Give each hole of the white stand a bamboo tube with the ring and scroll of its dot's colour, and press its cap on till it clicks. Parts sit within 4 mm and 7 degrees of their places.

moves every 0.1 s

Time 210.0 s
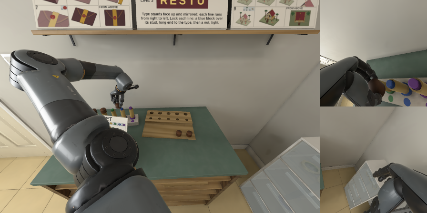C537 R627551258500600500579500561096t517487622i529606623m506607625r482607621e606539158 L423610399485597484573500432031t516476623i526429625m506429624r486457557e420525313 E552537

L458492513498498503500
L472502508
L488511504
L497511501
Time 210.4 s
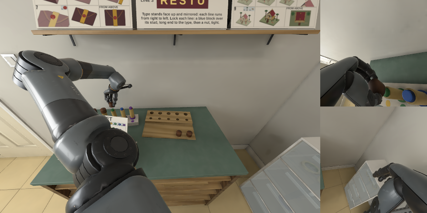C537 R627551258500600500579500561096t517487622i529606623m506607625r482607621e606539158 L413612402483597482574500433031t516476623i526429625m506429624r486457557e421526315 E552537

L500506500
hold
hold
hold
L500500500
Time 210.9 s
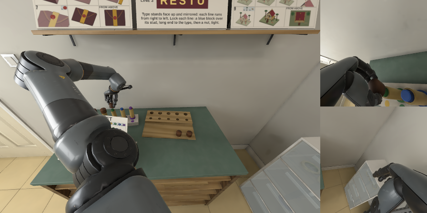C537 R627551258500600500579500561096t517487622i529606623m506607625r482607621e606539158 L413613402483597482574501433031t516476623i526429625m506429624r486457557e421526315 E552537

L500502500
L500509499
L500516499501500499500
L500516499
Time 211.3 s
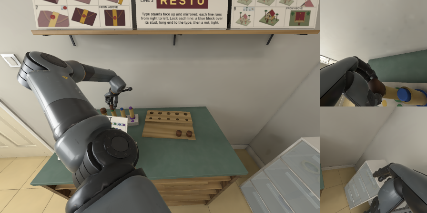C537 R627551258500600500579500561096t517487622i529606623m506607625r482607621e606539158 L413618401484597483574501433031t516476623i526429625m506429624r486457557e421527316 E552537

L500510500501500500500
L500505500
L500502499
L498501497e497501497
